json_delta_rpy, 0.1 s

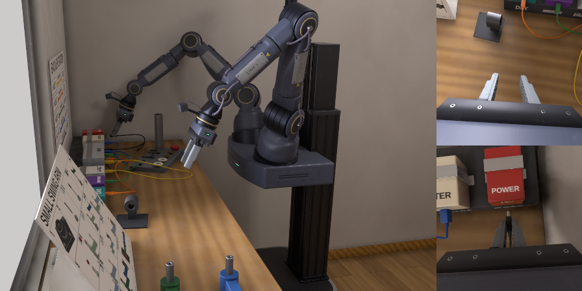R 614 -384 61, 43 0 -90, -1 -100 0, 10. L 418 335 142, 44 1 -90, 1 -100 0, 40. Base. Camera 645 1603 548, -24 -93 -27, -97 24 1

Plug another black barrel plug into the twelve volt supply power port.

{"right": {"grip": 0.00}}
